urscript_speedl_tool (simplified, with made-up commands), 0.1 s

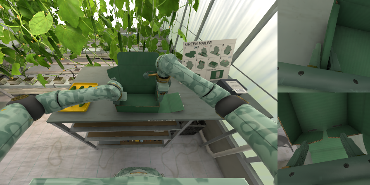R 119 425 358, 0 100 1, -3 -1 100, 75. L -129 490 373, -6 89 45, 100 7 -1, 14. Base. Head 0 49. Camera 513, 0 75 66, 100 0 0

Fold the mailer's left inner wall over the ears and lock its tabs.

right: speedl(in_tool([-0.018, 0.002, -0.096, -0.01, -0.03, 0.05]), a=5)
right: rq_move(79)
left: speedl(in_tool([0.019, -0.002, -0.033, 0.00, 0.00, 0.00]), a=5)
left: rq_move(224)
set_base([0.000, 0.000, 0.00])
set_head([0.00, 0.00])
